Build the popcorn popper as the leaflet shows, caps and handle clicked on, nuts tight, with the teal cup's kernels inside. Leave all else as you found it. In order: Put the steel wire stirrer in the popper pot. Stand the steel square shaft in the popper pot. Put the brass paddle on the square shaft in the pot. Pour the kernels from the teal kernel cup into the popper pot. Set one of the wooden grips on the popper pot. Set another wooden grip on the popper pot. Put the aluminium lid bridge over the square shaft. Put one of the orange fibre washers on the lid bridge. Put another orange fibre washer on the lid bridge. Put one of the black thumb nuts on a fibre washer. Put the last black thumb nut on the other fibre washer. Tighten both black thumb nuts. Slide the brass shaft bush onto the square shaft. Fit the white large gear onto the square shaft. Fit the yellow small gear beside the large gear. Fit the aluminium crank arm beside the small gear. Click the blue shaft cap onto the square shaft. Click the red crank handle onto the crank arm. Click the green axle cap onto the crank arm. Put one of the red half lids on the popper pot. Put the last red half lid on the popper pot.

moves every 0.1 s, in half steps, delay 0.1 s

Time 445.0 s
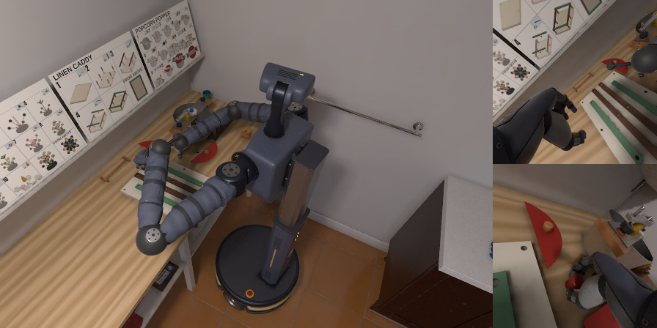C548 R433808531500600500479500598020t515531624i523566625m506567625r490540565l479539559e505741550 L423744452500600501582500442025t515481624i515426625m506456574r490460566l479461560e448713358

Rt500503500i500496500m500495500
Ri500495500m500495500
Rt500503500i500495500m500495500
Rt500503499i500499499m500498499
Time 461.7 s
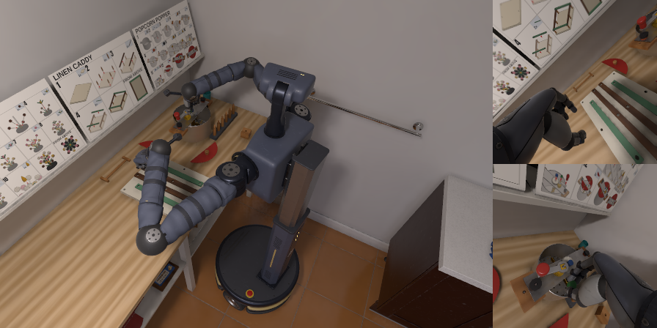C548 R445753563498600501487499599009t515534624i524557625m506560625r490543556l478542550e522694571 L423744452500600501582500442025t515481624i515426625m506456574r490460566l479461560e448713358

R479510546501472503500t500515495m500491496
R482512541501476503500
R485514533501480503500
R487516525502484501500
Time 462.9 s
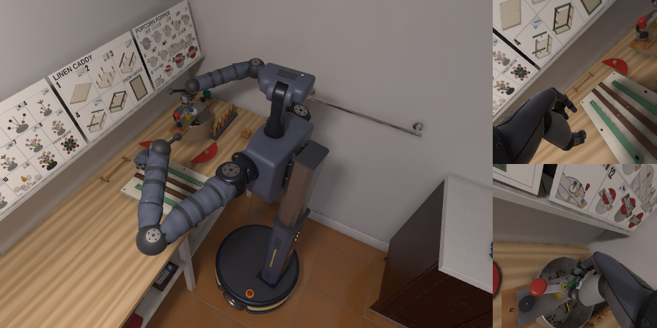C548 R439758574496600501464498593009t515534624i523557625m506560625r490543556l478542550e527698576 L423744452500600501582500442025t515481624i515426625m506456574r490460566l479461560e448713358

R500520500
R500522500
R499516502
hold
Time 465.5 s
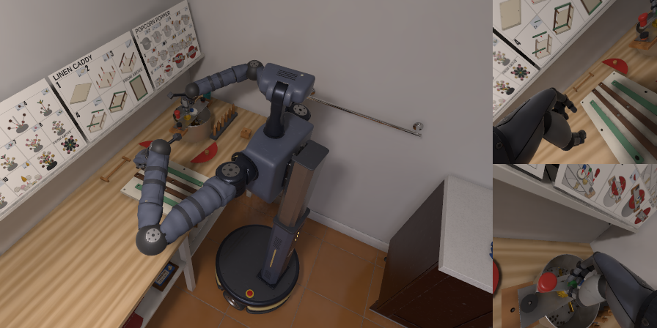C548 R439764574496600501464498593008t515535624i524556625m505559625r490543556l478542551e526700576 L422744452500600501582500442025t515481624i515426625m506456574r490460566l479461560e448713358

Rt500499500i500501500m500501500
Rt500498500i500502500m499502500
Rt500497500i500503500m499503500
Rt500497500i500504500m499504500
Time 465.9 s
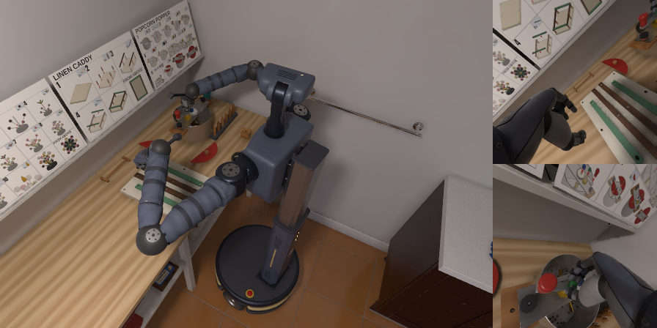C548 R439764574496600501464498593013t515532624i524559625m504561625r490543556l478542551e526700576 L423744452500600501582500442025t515481624i515426625m506456574r490460566l479461560e448713358

Rt500493500i500510500m501509500r500498503l501498502
Ri500508500m501509500r500497504l500499503
Rm502508500r500500505l501498505
Rt500499500m501500500r500499503l500499503
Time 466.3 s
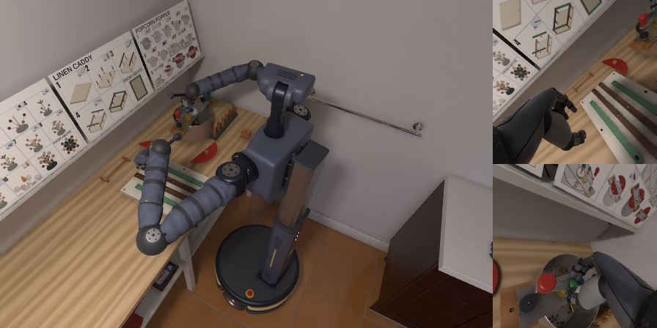C548 R439765575496600501464498593028t515526624i524567625m505570625r490541559l478541553e526701576 L423744452500600501582500442025t515481624i515426625m506456574r490460566l479461560e448713358

Rr500500502
Rr500500502l500500502
Rr500500502
Rr500500502
Rr500500502l500500502
Rr500500502 Li500499500
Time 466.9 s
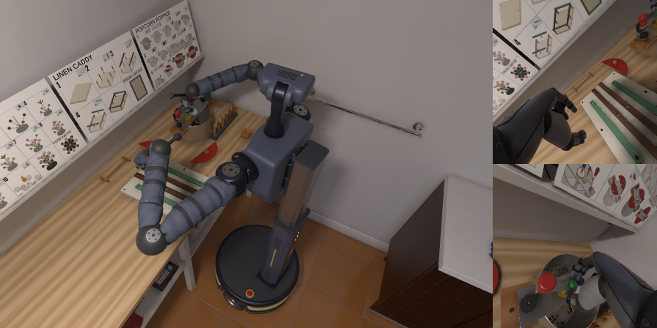C548 R439765574496600501464498593028t515525624i524568625m506569625r490541564l478540558e526701576 L423744452500600501582500442025t515481624i515426625m506456574r490460566l479461560e448713358

Lt500503501i500495501m500500504
Lt500513502i501485502m499498520
Lt500523501i504477501m498477542
Rl501499500 Lt500525498i507479499m498445544
Lt500518497i506485497m500447527
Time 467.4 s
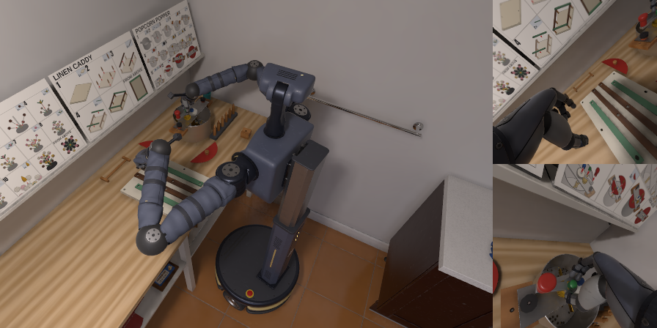C548 R439765574496600501464498593028t515525624i524568625m506569625r490541566l478540559e526701576 L423744452500600501582500442060t515499626i518405627m505444610r490460566l479461560e448713358

Li504492498m502463507
Lm502484500
Lm501493499
R500498500 L501500503t500496501i500505501m501504499
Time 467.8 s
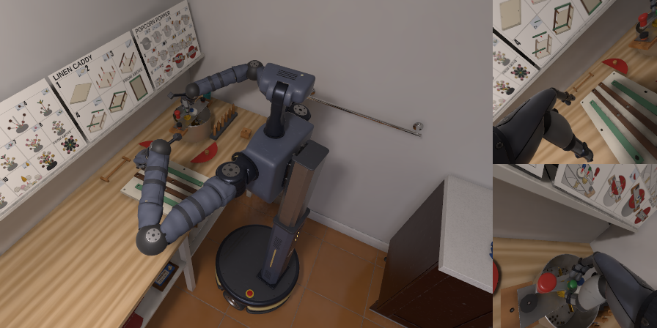C548 R439765574496600501464498593028t515525624i524568625m506569625r490541566l479539559e526701576 L423744452500600501582500442096t515512623i523395625m506395626r490460566l479461560e448713358

R503484499 L497496512500502500500t500488502i500512501m500511500
R509468501 L492490528500506500500t500484501m500512500
R531460503 L488490547499510502500t500488500i501506499m500512500
R556460504 L484492563499512502500t500491500i501507499m500512500e451496557
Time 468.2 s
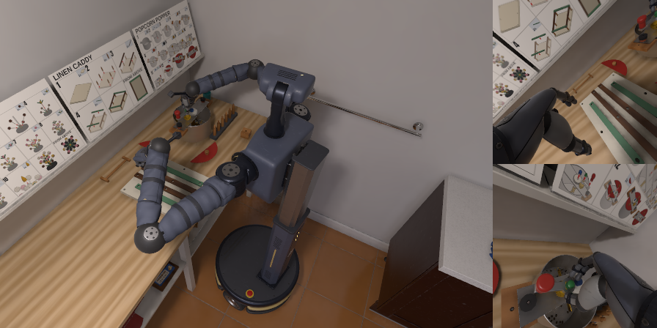C548 R441760574496600501464498593028t515525624i524568625m506569625r490541566l479539559e529698578 L421743456500600501580500440076t515498625i523408626m506406625r490460566l479461560e443714364

R581460505498500499500e533478515 L481494580500514500500t500488500i500510500m500512500e446494568
R596460508499500497500e583474533 L480498589500516500500t500487500i500510500m500512500
R605460506e598476532 L480514586500516500500t500490500i500511500m500505500
R606458507 L480532582502516501500t500498500i500504500m500505500
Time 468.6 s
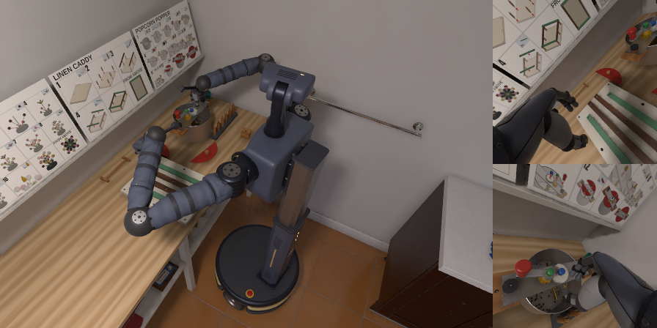C548 R456753575497600501464498593028t515525624i524568625m506569625r490541566l479539559e541694582 L418742471500600500574500433052t515486625i524417626m506420625r490460566l479461560e434713375

R606460504498500496500 L478546581502516501500t500498500i500505500m500504500
R606458504 L477554582502518501500t500497499i500502499l500500499
R603460505 L478556585502518501500t500498500i500503500l501500500
R602464506499500497500e598498504 L479558588502516501500t500495499i500504499m500503499l500500499
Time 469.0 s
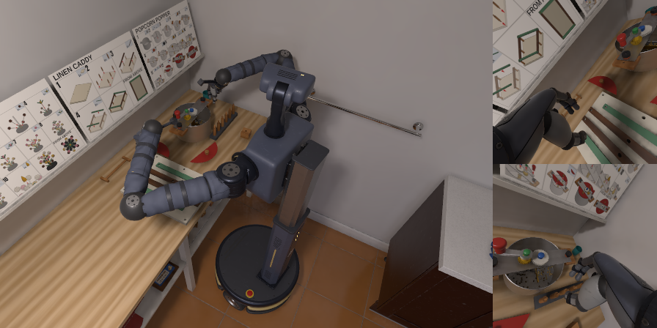C548 R481743576497600500464499593028t515525624i524568625m506569625r490541566l479539559e567691588 L413753491501600500563500423040t515481624i524425625m506426625r490460566l479461559e425718394

R604478507e602506499 L479558588502516501500t500501500i500501500m500499500l500499500
R605496506499500494500 L477556587502516501500t500501500m500499500
R596508505 L477556587502516501500
R582512504 L477556587502518501500
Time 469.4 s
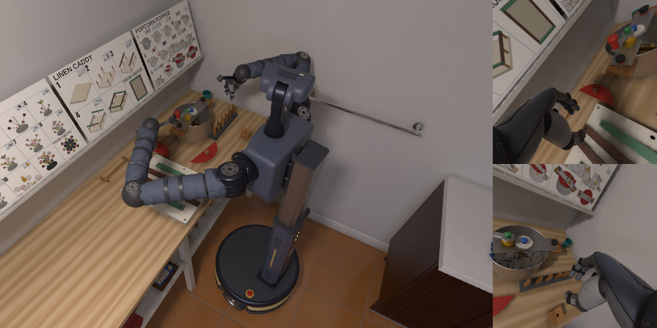C548 R500739577498600500464499593028t515525624i524568625m506569625r490541566l479539559e584693588 L409763508501600500555500416039t515480624i524427625m506426625r490460566l479461559e423722407

R566516503 L477558587502518501500l500501500
R550516503 L475558586502516501500e505520580
R532516501 L476556584502516501500
R518514502 L477550580501516503500
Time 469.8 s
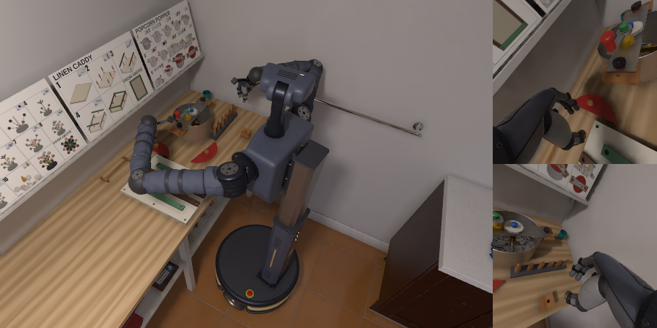C548 R516743578499600500464500593028t515525624i524568625m506569625r490541566l479539559e601702585 L403777529501600500542500409039t515480624i524426625m506426625r490460566l478461559e423729429

R507510500 L480548570501514503500
L483544558502510501500
L486542541502508501500
L490538527
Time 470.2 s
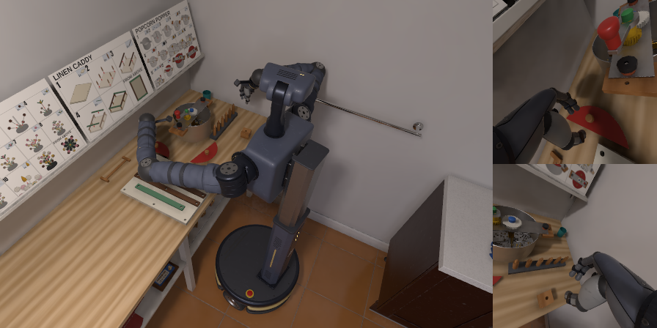C548 R517744578500600500464500593028t515525624i524568625m506569625r490541566l479539559e602703585 L400785542501600500534499406039t515480624i524426625m506426625r490460566l478461559e427732442

L494530513502502501500
L497518505
L499510502
hold
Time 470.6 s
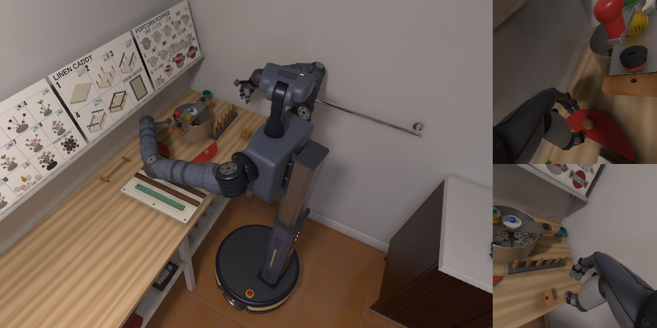C548 R517744578500600500464500593028t515525624i524568625m506569625r490541566l479539559e602703585 L399792546500600500531500405039t515480624i524426625m506426625r490460566l478461559e429736447

hold
hold
L501510498
L501522498
L501534498
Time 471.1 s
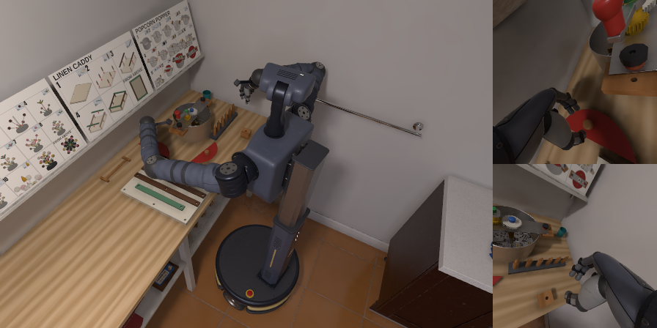C548 R517744578500600500464500593028t515525624i524568625m506569625r490541566l479539559e602703585 L399794546500600500532500405039t515480624i524426625m506426625r490460566l478461559e430737447

L501538498
L501538498
L500532500t500496500i500504500m500504500
L500522500t501494500i500502500m500503500
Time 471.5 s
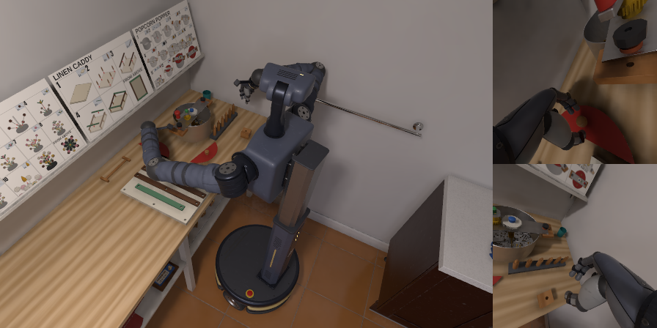C548 R517744578500600500464500593028t515525624i524568625m506569625r490541566l479539559e602703585 L399801546500600500532500405039t515480624i524426625m506426625r490460566l478461559e431740448

L500514500t500498500i500502500
L500506500t500494499i500503499m500503499
Lt501486497i499508499m500507498r500500497l501499498
Lt500498500i500501500m500501500r500499500l501500500
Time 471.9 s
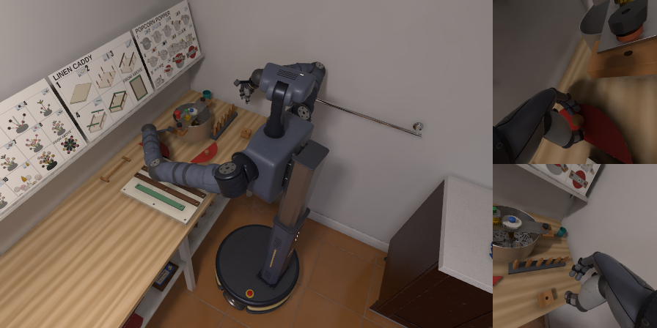C548 R517744578500600500464500593028t515525624i524568625m506569625r490541566l479539559e602703585 L399804546500600500532500405028t515474624i524431625m506430625r490460566l478461559e432742449

Lt500494499i500503500m500503500r500499499l500500499
Lt501488496i499506498m500506498r500499498l500500498
Lt502479493i499511497m500511496r500500497
Lr500500497l501499497
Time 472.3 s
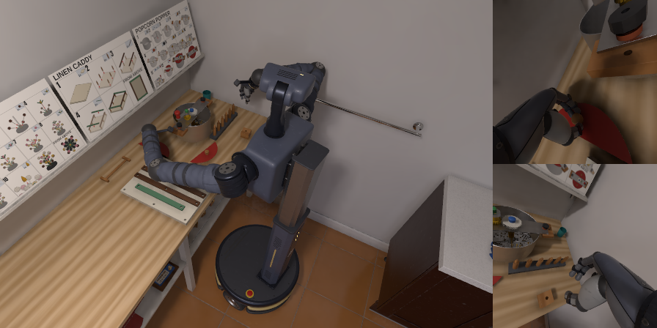C548 R517744578500600500464500593028t515525624i524568625m506569625r490541566l479539559e602703585 L399805546500600500532500405017t516466622i523435624m506434624r490459563l479461557e432742449

Li499511497m499510497r500500497
Lr500500497l501499498
Lt502482493i498511497m500511497r500500497l500500498
Lt502481493i498511497l500500498
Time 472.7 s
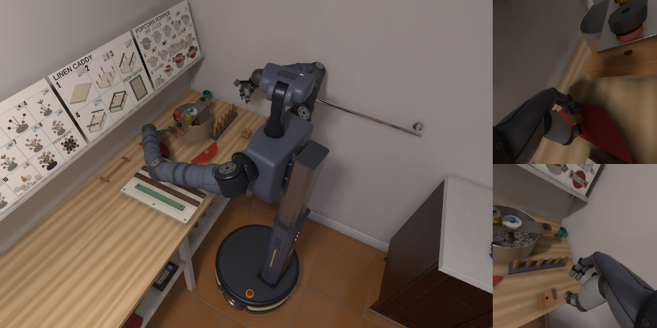C548 R517744578500600500464500593028t515525624i524568625m506569625r490541566l479539559e602703585 L399804546500600500532500405015t516466623i524436624m506436624r490459559l479460554e432742449

Lr500499498l500500498
R496498502500496500500 L500492500
R489494510500492500500 L501476498
R480492513500486500500 L502456497t501480492r499499499l500499499e486472489
